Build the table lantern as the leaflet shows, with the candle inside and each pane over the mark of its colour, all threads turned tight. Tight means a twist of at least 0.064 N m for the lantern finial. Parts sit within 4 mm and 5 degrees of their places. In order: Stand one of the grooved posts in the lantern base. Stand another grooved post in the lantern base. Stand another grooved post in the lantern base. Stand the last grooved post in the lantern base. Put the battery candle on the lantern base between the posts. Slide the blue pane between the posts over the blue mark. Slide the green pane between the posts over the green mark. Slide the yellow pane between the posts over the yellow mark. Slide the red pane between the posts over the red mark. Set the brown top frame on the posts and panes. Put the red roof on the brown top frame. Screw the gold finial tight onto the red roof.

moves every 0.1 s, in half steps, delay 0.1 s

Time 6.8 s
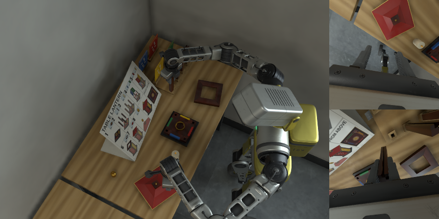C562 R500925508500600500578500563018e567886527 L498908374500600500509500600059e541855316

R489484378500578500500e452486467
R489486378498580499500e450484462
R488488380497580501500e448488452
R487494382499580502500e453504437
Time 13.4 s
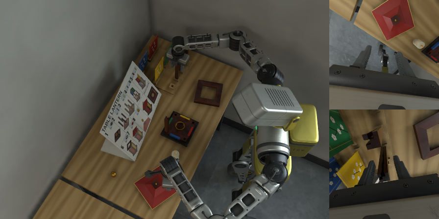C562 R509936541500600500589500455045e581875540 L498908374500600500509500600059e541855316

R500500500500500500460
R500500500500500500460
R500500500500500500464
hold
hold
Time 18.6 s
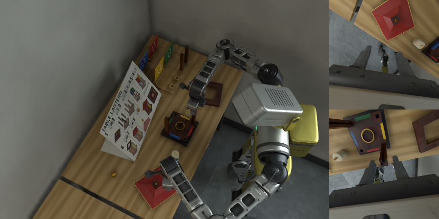C562 R530917470500600500545500590041e566875532 L498908374500600500509500600059e541855316

R488466574e539460539
R483480597e556468544
R481490609
R481498611
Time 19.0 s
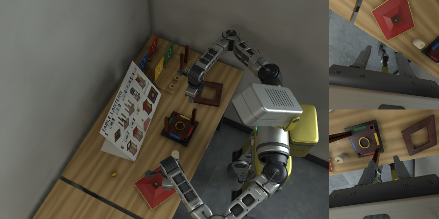C562 R527910487500600499545501589045e577867541 L498908374500600500509500600059e541855316

R481502611
R481502611
R481502611
R481504611502500501500
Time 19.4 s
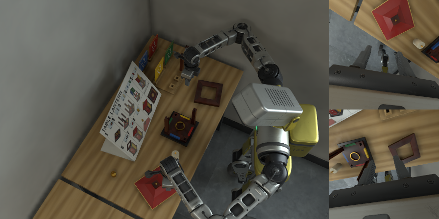C562 R523910508500600499545501589045e585864545 L498908374500600500509500600059e541855316

R481504609
R481504609
R481508609
R482516607
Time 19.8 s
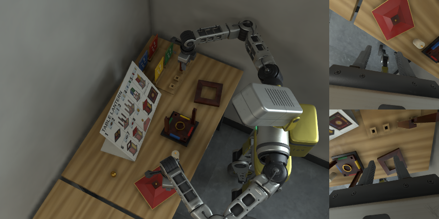C562 R519911535500600499545501589045e590862546 L498908374500600500509500600059e541855316

R484526595
R485536575
R490544542
R496546516
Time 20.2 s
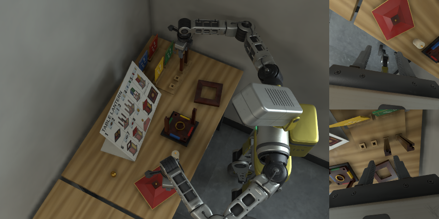C562 R516917553500600499545501589045e587864545 L498908374500600500509500600059e541855316

R499530502
R500512500
hold
hold
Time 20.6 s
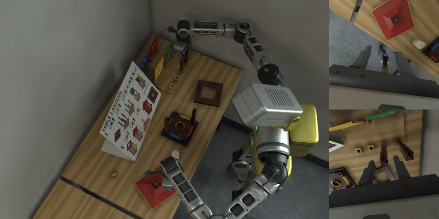C562 R516922554500600500545500589045e587865545 L498908374500600500509500600059e541855316

R500520500e500498500
R501542498
R501552498
R501552498
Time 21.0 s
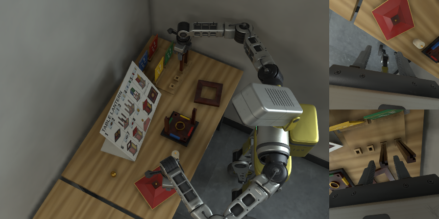C562 R516928554500600500545500589045e587866545 L498908374500600500509500600059e541855316

R500542500
R500526500
R500512500
hold
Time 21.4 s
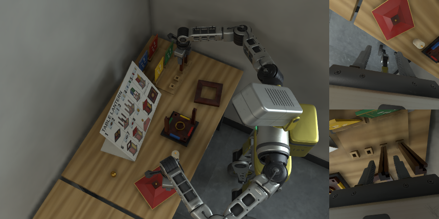C562 R516936554500600500545500589045e586869544 L498908374500600500509500600059e541855316

R500500500
R500500500501500498460
R500500500501500498460
R500500500500500500460
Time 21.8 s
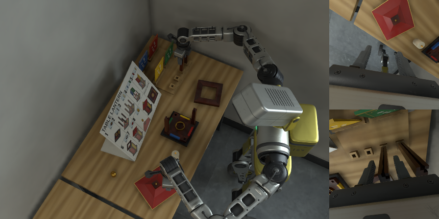C562 R516936554500600500545500589027e586869544 L498908374500600500509500600059e541855316

R500500500499500502483
hold
hold
R500480500
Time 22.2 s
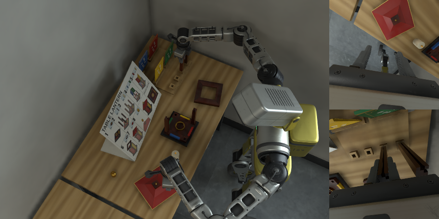C562 R516936554500600500545500589018e586869544 L498908374500600500509500600059e541855316

R500460500
R498456495500492500500
R497466483501480498500
R495480466501458498500
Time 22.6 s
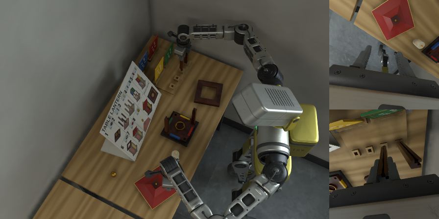C562 R516930554500600500543500590018e587867545 L498908374500600500509500600059e541855316

R494488450500438500500
R494492437500422500500
R493492429500414500500
R491492428498412499500
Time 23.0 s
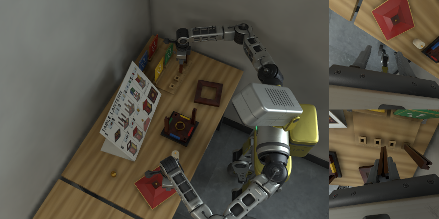C562 R514926542500600501494499600018e586867544 L498908374500600500509500600059e541855316

R491492428498412499500e485500495
R491492428500412500500e479496494
R491492428500412500500
R491492428500412500500
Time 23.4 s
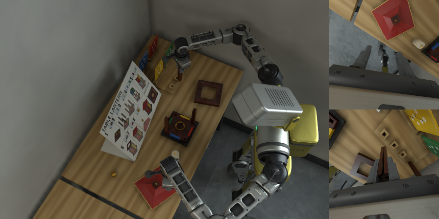C562 R512924526500600501434499575018e582867543 L498908374500600500509500600059e541855316

R491490428500412500500
R491490428500412500500
R491492428498412499500
R493492429498412499500
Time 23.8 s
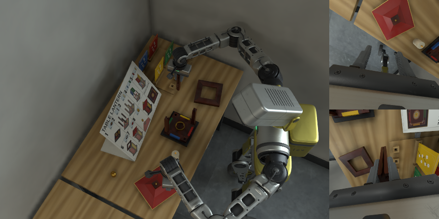C562 R510923513500600501404499527018e577868541 L498908374500600500509500600059e541855316

R491492428500412500500
R491492428500412500500
R491494428500412500500
R492498431499412502500e463498475
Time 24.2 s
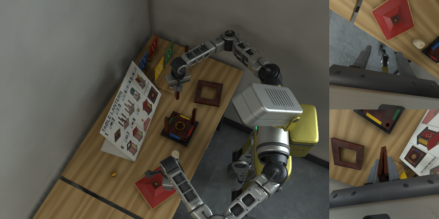C562 R508921496500600500411500455018e567870535 L498908374500600500509500600059e541855316

R493506434499416502500
R494520445500432500500
R495532460500450500500
R497534479500472500500
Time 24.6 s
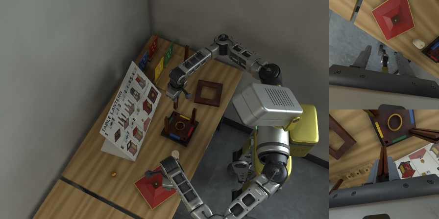C562 R507924483500600500448500415018e561871529 L498908374500600500509500600059e541855316

R499528493499490502500
R500518500
R500506500500500500500
R500500500
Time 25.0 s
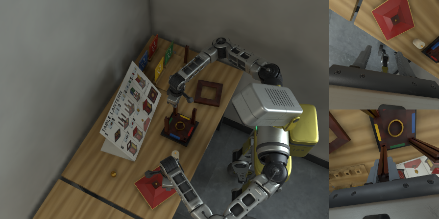C562 R507929481499600500455499411018e561873529 L498908374500600500509500600059e541855316

hold
hold
R500502500
R502506501501500498500
R502508501
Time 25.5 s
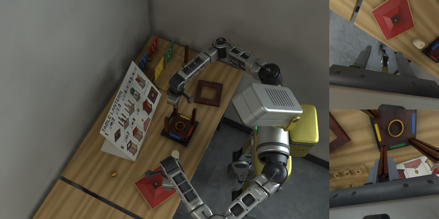C562 R507929481499600500455500411018e561873529 L498908374500600500509500600059e541855316

R501510498
R499512497
R500512500
R500510500
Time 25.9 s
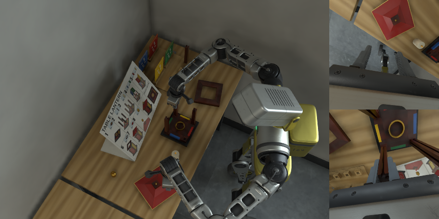C562 R507931481500600500455500410018e561874528 L498908374500600500509500600059e541855316

R500510500
R500512500
R500512500
hold
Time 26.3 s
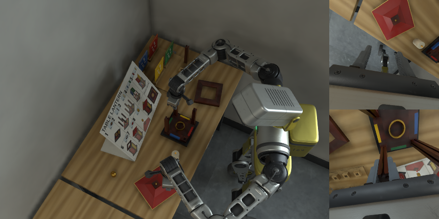C562 R507934481500600500455500410018e561875528 L498908374500600500509500600059e541855316

R500502500
hold
hold
R500502500500500500523
hold
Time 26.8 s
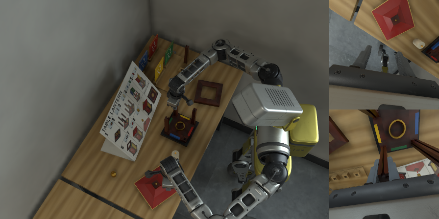C562 R507934481500600500455500410022e561875528 L498908374500600500509500600059e541855316

hold
hold
R500486500
R500464500
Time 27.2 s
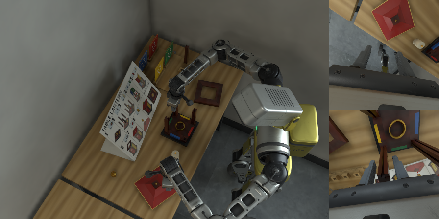C562 R507933481500600500455500410041e561875528 L498908374500600500509500600059e541855316

R499438502
R500418500
R503416508500504500500
R505432525500512500500
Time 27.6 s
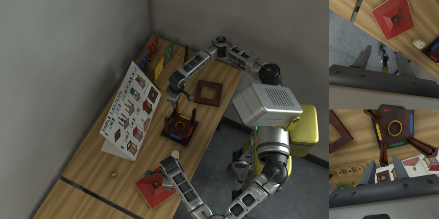C562 R507918481500600500455500411041e560869529 L498908374500600500509500600059e541855316

R509454554500526500504
R514470583498542499500
R517482605498554499500e560480545
R521492615500560500500e565478544
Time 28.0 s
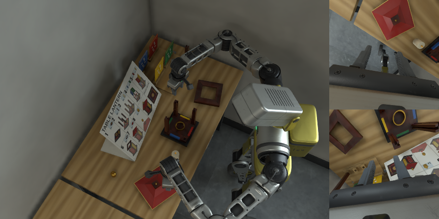C562 R510910498500600500431500427045e570865537 L498908374500600500509500600059e541855316

R522498618500562500500e565478539
R522502618500562500500
R521504620501562498500
R521504620501562498500
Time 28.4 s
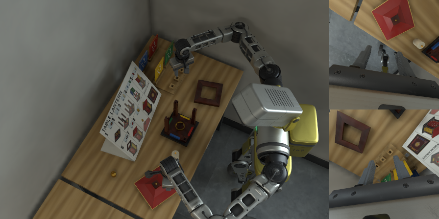C562 R514910523500600500406500466045e583861544 L498908374500600500509500600059e541855316

R521504620500562500500
R522504618502560501500
R520506617502560501500
R520512617500560500500
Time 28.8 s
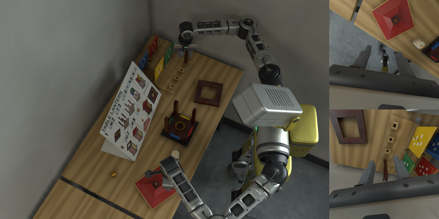C562 R519911548500600500401500511045e591859547 L498908374500600500509500600059e541855316

R517522605500554500500
R514532583502544501500
R509540554503528499500
R505544525503514499500
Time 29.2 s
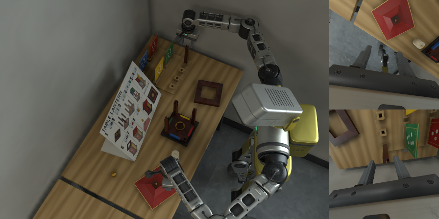C562 R522918567500600500409500543045e592861547 L498908374500600500509500600059e541855316

R501538507
R500518500500500500500
hold
hold
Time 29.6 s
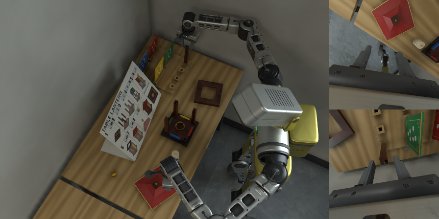C562 R522922567500600500410500544045e591862547 L498908374500600500509500600059e541855316

R500500500
R500504500
R500522500
R499540497500502500500
R499552497
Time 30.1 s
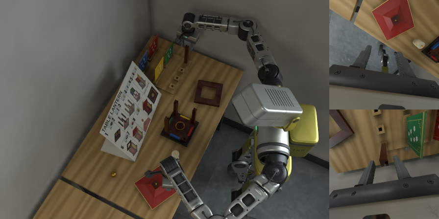C562 R522927567500600500411500545045e591863546 L498908374500600500509500600059e541855316

R500552500
R500540500
R500526500e492500498
R500512500e498496499
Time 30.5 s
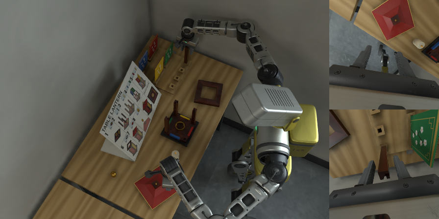C562 R522936567500600500411500545045e589865546 L498908374500600500509500600059e541855316

hold
R500500500
R500500500500500500460
R500500500500500500460
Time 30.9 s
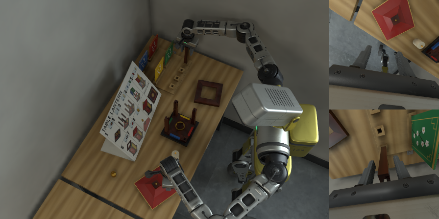C562 R522936567500600500411500545027e589865546 L498908374500600500509500600059e541855316

R500500500500500500473
hold
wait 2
R500480500
R499460497
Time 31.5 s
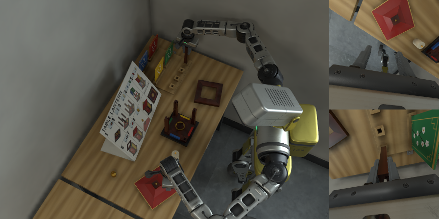C562 R522935567500600500411500545018e590865546 L498908374500600500509500600059e541855316

R498456490
R499466475
R499476448
R498482419
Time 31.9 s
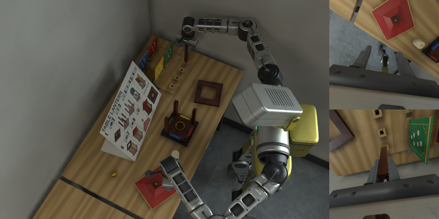C562 R522927562500600500411500545018e592862547 L498908374500600500509500600059e541855316

R497486398
R497486394
R496486391
R497486389
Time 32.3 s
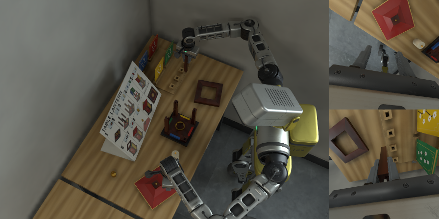C562 R522924542500600501411499545018e593862547 L498908374500600500509500600059e541855316

R497486389
R497486389e469506491
R495486388
R496486391
